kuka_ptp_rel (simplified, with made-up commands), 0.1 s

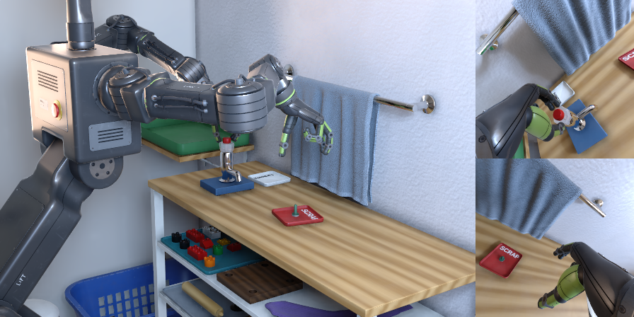R joints 110 82 -103 129 -117 79 -111, 419 -351 223, -1 1 -100, 94 -33 -1, 93, tips 15 -7 124, 24 101 125, 7 101 126, -10 40 66, -22 39 60. L joints 105 31 -113 114 56 -62 84, 488 67 158, 0 1 -100, -98 19 0, 33, tips 15 -23 125, 24 -70 125, 6 -70 125, -10 -40 66, -21 -39 60. Torso joints 375. Base. Camera -692 -1605 681, 57 78 -28, 81 -59 0

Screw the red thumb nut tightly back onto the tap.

R: PTP_REL {A1 -0.03, A2 -0.03, A3 -0.02, A4 0.02, A5 -0.04, A6 -0.01, A7 0.05}
R: GRIP(92.1)
L: PTP_REL {A1 -1.00, A2 -3.82, A3 1.33, A4 -2.45, A5 2.48, A6 -8.31, A7 10.40}
L: GRIP(32.3)
